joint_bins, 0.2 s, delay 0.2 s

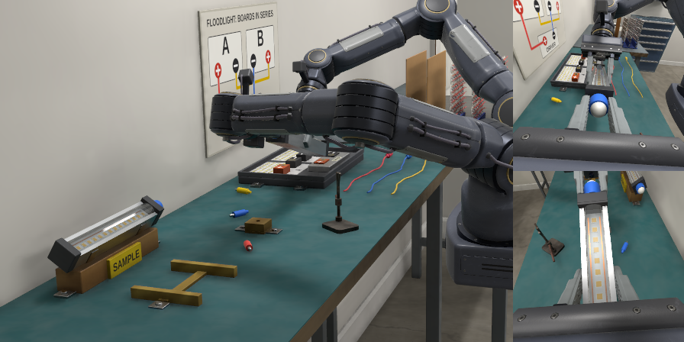R joints 12 42 33 86 10 51 -84, 523 7 1043, 0 77 -64, 100 0 0, 42. L joints 51 53 68 82 4 67 -89, 523 142 1090, 1 -95 -31, -100 -1 -1, 26. Torso joints 522. Base. Camera -134 1755 1409, 39 -89 -23, -92 -39 -4

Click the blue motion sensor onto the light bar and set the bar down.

128 128 128 128 128 128 128 83 125 129 127 130 128 124 128 50 128 128 128 128
